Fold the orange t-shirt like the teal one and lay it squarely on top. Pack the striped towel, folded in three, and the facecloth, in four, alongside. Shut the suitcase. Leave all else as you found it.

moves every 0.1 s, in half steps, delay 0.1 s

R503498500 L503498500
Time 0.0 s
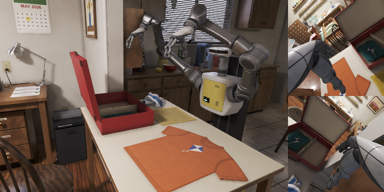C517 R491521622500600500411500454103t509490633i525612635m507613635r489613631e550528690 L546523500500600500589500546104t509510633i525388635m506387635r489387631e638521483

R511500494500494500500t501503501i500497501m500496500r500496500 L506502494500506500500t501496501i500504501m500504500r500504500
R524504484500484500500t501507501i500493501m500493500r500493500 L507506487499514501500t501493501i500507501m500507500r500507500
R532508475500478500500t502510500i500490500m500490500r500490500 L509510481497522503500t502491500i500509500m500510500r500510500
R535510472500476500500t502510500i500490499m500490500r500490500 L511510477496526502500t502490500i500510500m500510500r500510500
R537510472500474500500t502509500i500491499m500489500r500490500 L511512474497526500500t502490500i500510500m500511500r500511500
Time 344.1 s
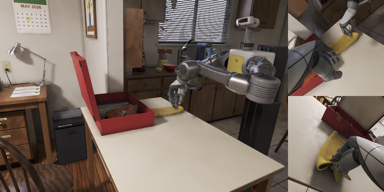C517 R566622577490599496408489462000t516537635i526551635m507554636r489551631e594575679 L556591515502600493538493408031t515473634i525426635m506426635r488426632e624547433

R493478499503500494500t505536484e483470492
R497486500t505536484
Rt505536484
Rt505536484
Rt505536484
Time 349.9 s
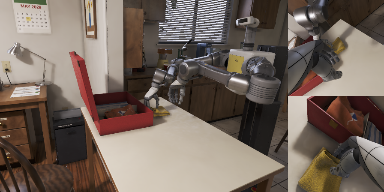C517 R525619560529595512412531464031t515527634i525574635m507577636r489575631e576556642 L556591515502600493538493408031t515473634i525426635m506426635r488426632e624547433

R501474501496500507500e496486504
R499468501497500509500
R500466500497500509500
R501464501495500509500
R504464504495500509500
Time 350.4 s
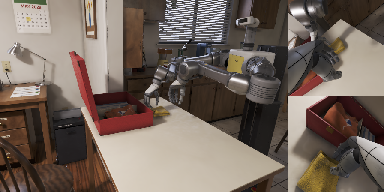C517 R524613559522597509410524463030t515527634i525574635m507574635r489575631e576553645 L556591515502600493538493408031t515473634i525426635m506426635r488426632e624547433

R513464507495500511500
R523464511495500514500
R533466515495500514500
R540472519493500513500
R543482519493500513500
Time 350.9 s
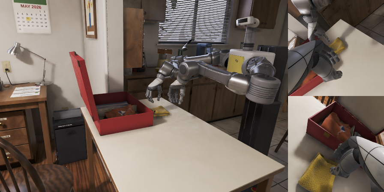C517 R527604561511599505408512462030t515527634i525574635m507574635r489575631e577551653 L556591515503600493538493408031t515473634i525426635m506426635r488426632e624547433

R539490517495500511500
R537498516496500510500e511510532
R537502516496500510500e511512529
R536504517496500510500e512516528
R536506517496500510500
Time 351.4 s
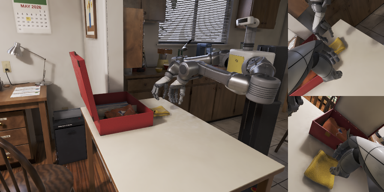C517 R537601565499600499407499462030t515527634i525574635m507574635r489575631e580554663 L556591515503600493538493408031t515473634i525426635m506426635r488426632e624547433

R534508516496500510500
R533512515497500509500
R530514515496500507500
R527514515497500506500
R519508509
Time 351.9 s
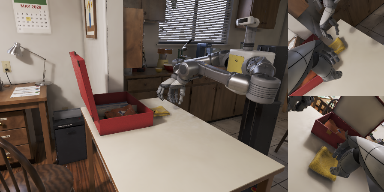C517 R545604569490599496408489462030t515527634i525574635m507574635r489575631e584560670 L556591515502600493538493408031t515473634i525426635m506426635r488426632e624547433

hold
hold
hold
hold
hold
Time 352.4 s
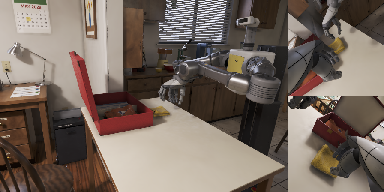C517 R547605569489599496408488462030t515527634i525574635m507574635r489575631e585561671 L556591515502600493538493408031t515473634i525426635m506426635r488426632e624547433

R501506501499500501500t499496500i500504500m500504500r500504500
R500514500499500504500t499494500i500507500m500507500r500507500
R499520499
R500522500497500503500r500503500
R500526500497500503500
R500526500499500504500t500499500e506520497
